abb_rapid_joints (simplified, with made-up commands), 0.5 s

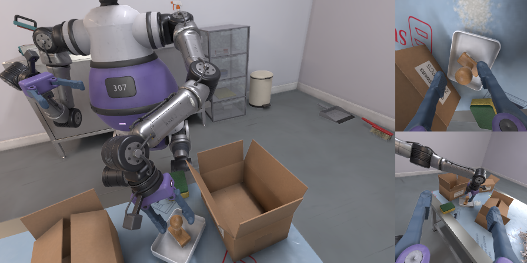R joints 3 10 -3 143 -116 75 -21, 381 -82 323, 46 87 -18, 87 -48 -8, 100. L joints 67 13 -72 50 46 -92 36, 642 224 77, 8 33 -94, 3 -94 -33, 58. Torso joints 49. Camera 932 305 498, -85 -2 -53, 3 100 -8
T_ROB_R: MoveAbsJ [3.3,10.1,-2.9,142.6,-116.0,74.9,-20.6], v10, fine, tool0;
T_ROB_R: g_MoveTo 100.0;
T_ROB_L: MoveAbsJ [66.6,13.2,-71.5,49.6,45.8,-91.5,35.6], v10, fine, tool0;
T_ROB_L: g_MoveTo 57.5;
Set_torso [49.3];

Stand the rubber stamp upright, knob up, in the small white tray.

T_ROB_L: MoveAbsJ [72.4,14.0,-68.0,57.5,47.7,-103.2,37.3], v200, fine, tool0;
